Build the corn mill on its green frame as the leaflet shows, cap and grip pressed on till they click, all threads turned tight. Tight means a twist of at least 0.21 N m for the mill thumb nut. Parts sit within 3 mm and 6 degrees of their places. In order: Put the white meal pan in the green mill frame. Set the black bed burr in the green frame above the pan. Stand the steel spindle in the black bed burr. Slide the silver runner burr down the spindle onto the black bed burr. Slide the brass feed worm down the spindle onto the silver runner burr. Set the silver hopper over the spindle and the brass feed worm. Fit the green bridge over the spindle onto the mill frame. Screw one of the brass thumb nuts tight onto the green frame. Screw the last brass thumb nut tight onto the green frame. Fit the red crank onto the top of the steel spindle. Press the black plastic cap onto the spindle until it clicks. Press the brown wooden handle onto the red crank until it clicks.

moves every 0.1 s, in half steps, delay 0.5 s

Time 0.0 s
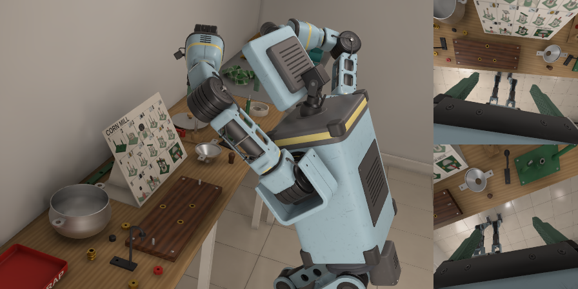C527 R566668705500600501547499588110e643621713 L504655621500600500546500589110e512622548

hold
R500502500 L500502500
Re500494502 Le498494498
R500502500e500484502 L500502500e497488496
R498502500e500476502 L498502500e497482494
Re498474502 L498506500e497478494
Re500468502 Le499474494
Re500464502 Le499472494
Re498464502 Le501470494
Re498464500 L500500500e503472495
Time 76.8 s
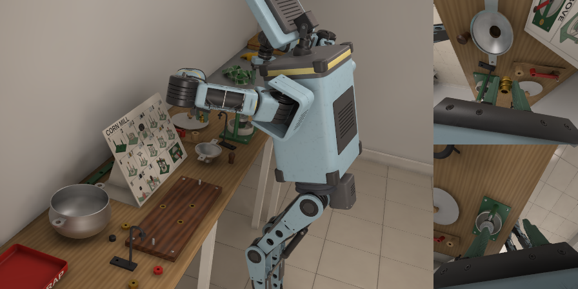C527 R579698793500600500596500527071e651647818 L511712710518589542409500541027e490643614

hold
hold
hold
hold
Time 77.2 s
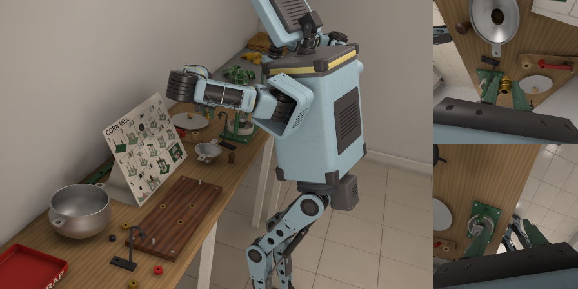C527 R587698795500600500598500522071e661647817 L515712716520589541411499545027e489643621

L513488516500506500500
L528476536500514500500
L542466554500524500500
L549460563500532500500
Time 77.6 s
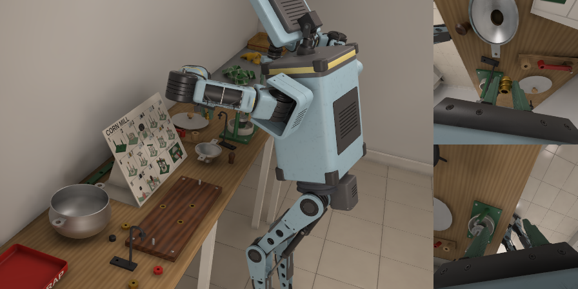C527 R587698795500600500598500522071e661647817 L515712716520589541411499545027e489644621

L557458571500540500500
L561460575500544500500e512488604
L562468577500546500500e519494608
L562476579502548500500e525504611
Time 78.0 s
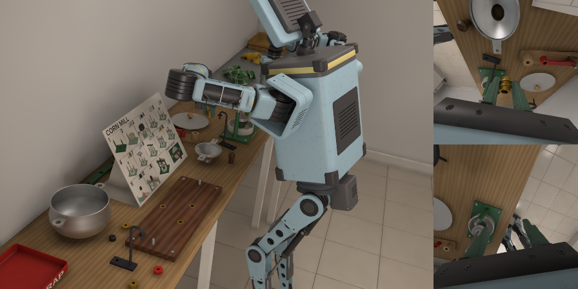C527 R587698795500600500598500522071e661647817 L517710719522589540413500550027e489642625

L564488580502548498500
L562494581502546500500
L560496577500540500500
L557500571500536500500
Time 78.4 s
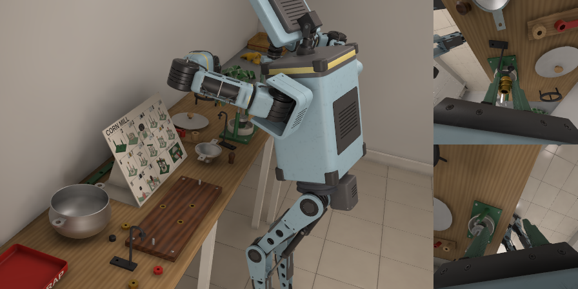C527 R587698795500600500598500522071e661646817 L529701734533589531431500572027e489640644

L547504563502528500500
L537508550502520500500
L527512538
L519516525500504502500
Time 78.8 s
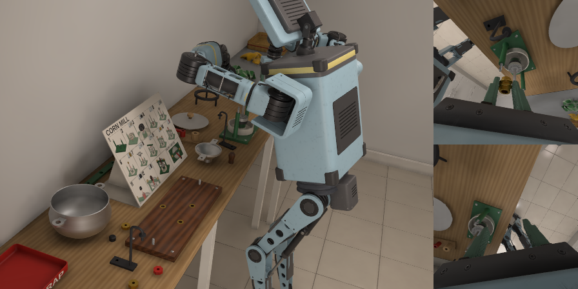C527 R587698795500600500598500522071e661647817 L543698752542589518460500592027e496643669

L508510513
hold
hold
hold
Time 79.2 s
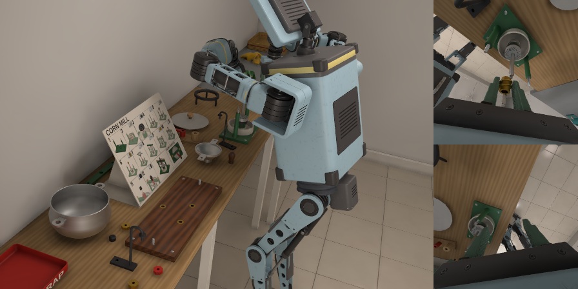C527 R587698795500600500598500522071e661647817 L553699765545589508482500598027e508647687

hold
hold
hold
L500502500
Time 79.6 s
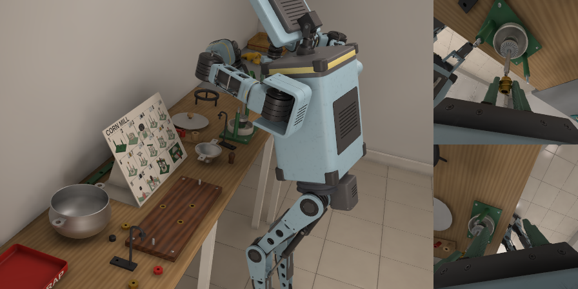C527 R587698795500600500598500522071e661647817 L556701769545589508483500599027e511648691

L502506498500498498500
L502508498
L500508498500498500500
L500506500
L500506500
L500506500
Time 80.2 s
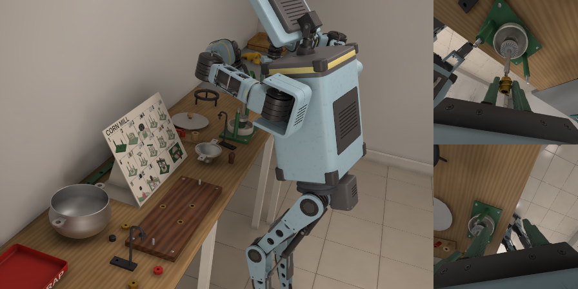C527 R587698795500600500598500522071e661647817 L556701769545589508483500599027e511648691

L500506500
L500506500
L500508500
L500508500
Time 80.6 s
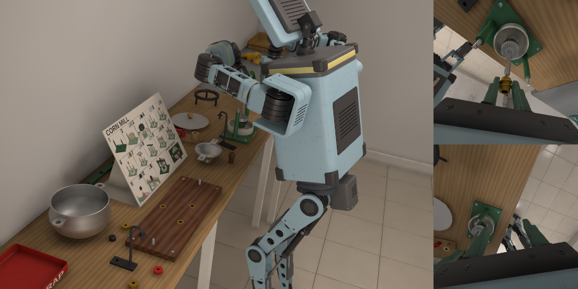C527 R587698795500600500598500522071e661647817 L556702768545589508482500598027e511649690

L500508500
L500506500
L500506500
L500508500
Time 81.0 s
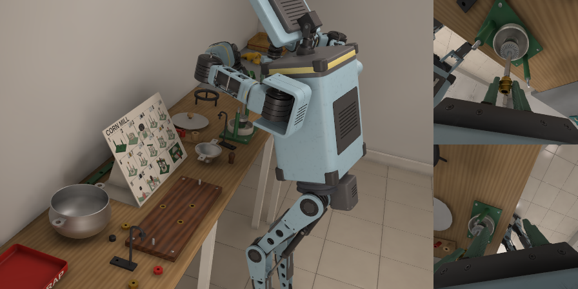C527 R587698795500600500598500522071e661647817 L556704768545589508482500598027e510650690

L500510500
L500506500
L500502500
hold
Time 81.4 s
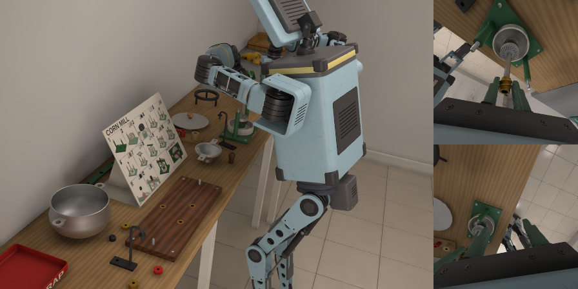C527 R587698795500600500598500522071e661647817 L556706768545589508482500598027e511651690

hold
L500516500e500502502
L500536500e500512502
L500550500
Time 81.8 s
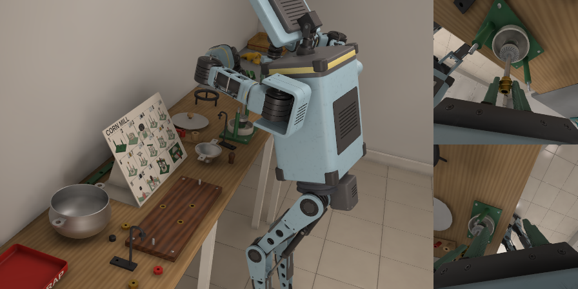C527 R587698795500600500598500522071e661647817 L556707768545589508482500598027e511652690

L500556500
L500558500
L500554500
L500546500
L500538500
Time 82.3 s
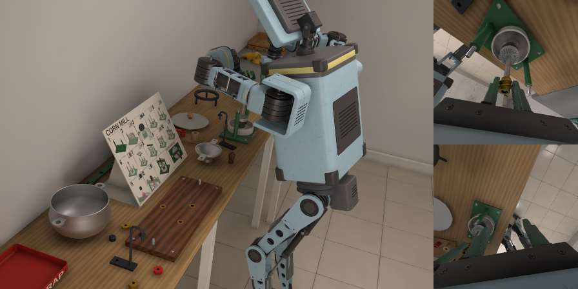C527 R587698795500600500598500522071e661647817 L556711768545589508482500598027e511653691

L500526500
L500514502
L500506500
L502502500
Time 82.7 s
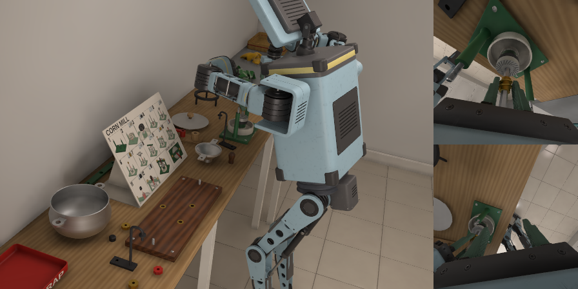C527 R587698795500600500598500522071e661647817 L556723768545589508482500598027e511660691

hold
hold
hold
hold
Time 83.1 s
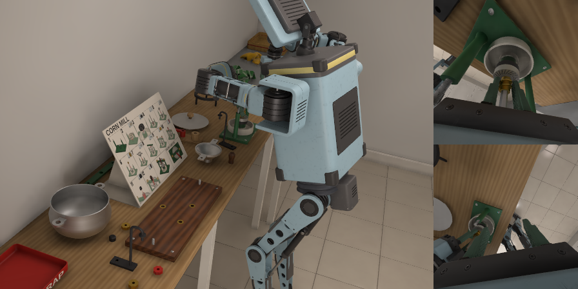C527 R587698795500600500598500522071e661647817 L556729768545589508482500598027e512664692

L500502500
hold
hold
R500500500500500500475 L500502500500500500514
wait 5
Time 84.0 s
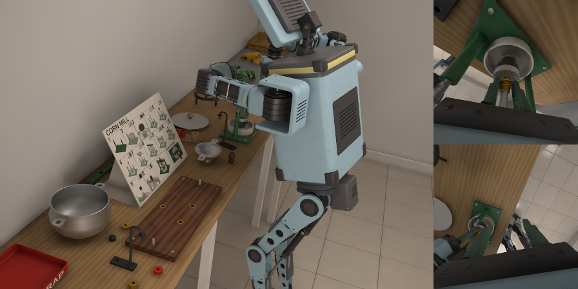C527 R587698795500600500598500522071e661647817 L556730768545589508482500598027e512664692

hold
hold
R498492490500496500500 L500494500
R495478472500490500500 L500484500
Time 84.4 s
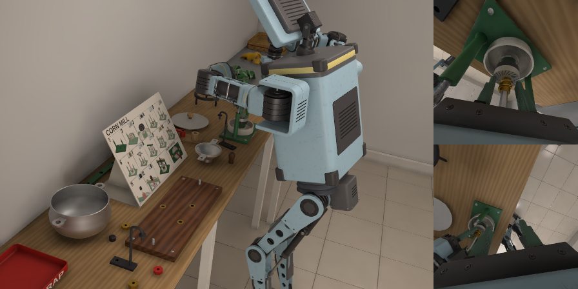C527 R587698795500600500598500522050e661647817 L556730768545589508482500598041e512664692

R494460452500480500500 L500474500
R491446435500472500500 L500464500
R489440423500464500500 L500452500
R488436419500458498500e438446496 L500440498
R488434417500456498500 L500430498
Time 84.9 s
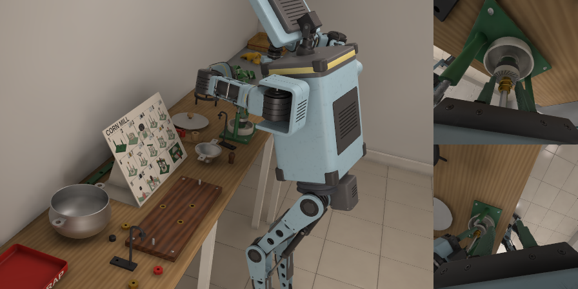C527 R587697794500600500597500523046e660647817 L556729769545589508482500598041e512664692

R486432417500454500500 L500422500
R488436417500450500500 L488426488498500502500
R488432417500448500500 L467428471499500506500
R486434417498446498500 L445442453498500514500
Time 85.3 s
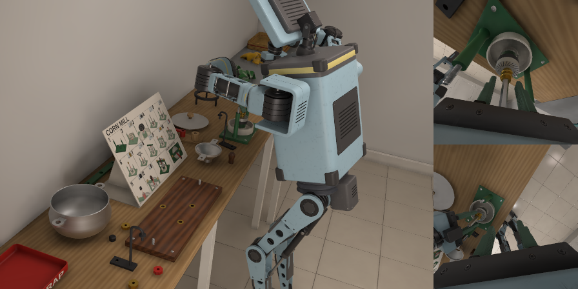C527 R585688783499600500593501538046e652640818 L556723769545589508482500598041e511660691

R484436416498444498500e428446462 L431458441494500525500e472438452
R475452415500444500500e421452455 L426468438493500532500e477436451
R465476413500442500500e408466451 L429472439494500534500e484440454
R452510421500440500500 L426472438494500534500e488442453
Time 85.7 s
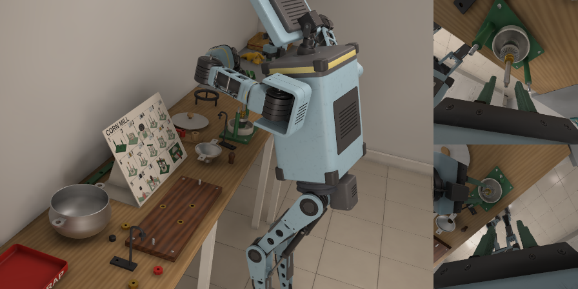C527 R582672763500600500571500571046e637628815 L555706768544589508482500598041e510651689

R441548441498442500500 L424472436494500534500
R438574460498442500500 L424470436493500530500
R440584470498442500500 L426468438495500521500
R440586472500442500500 L426468436496500511500
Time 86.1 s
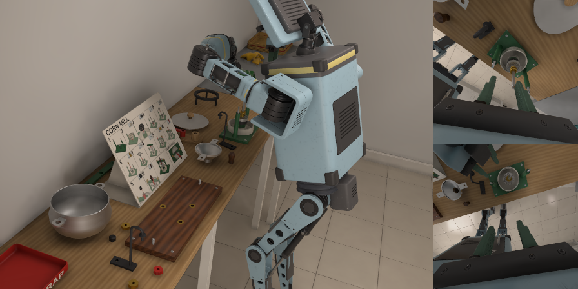C527 R578660747500600500541500591046e621617807 L544696758532595506482500598041e504638680

R440584472500444500500e439556476 L428468435
R440586472500444500500e445556475 L430468435
R441586474498444502500e451554472 L432468436
R441586474498446500500 L435472440
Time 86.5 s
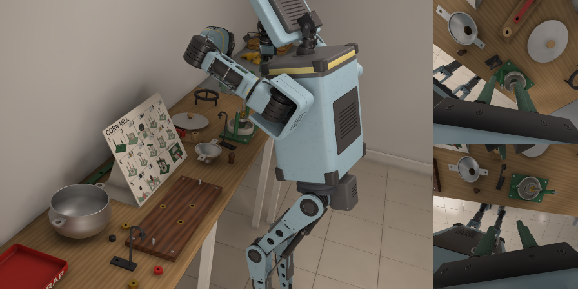C527 R566667731500600500492500600046e601620799 L526689742505600501482500598041e501627668

R439584474500450500500 L440470445500500502500e493492438
R439586474500452502500 L447476450e497492448
R440586472498456502500 L456480457
R443584473498458502500 L464484466
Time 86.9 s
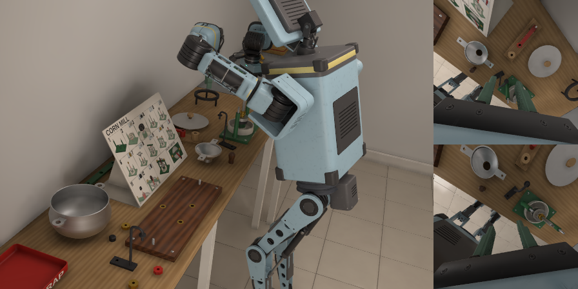C527 R553685724501600500451500587046e586633793 L510682728500600500482500598041e496624653

R445580475500464502500 L472486476
R452572480500470502500 L481492485
R459562485500478500500e482532467
R470552489500486500500e487524472
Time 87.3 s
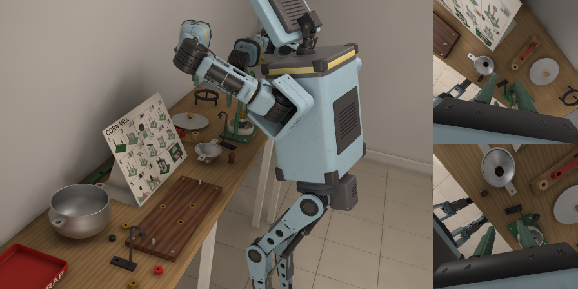C527 R540704718501600500421500562046e576645786 L497676716500600500482500598041e494623639

R480542491
R489528496
R496512499 L500500500
hold
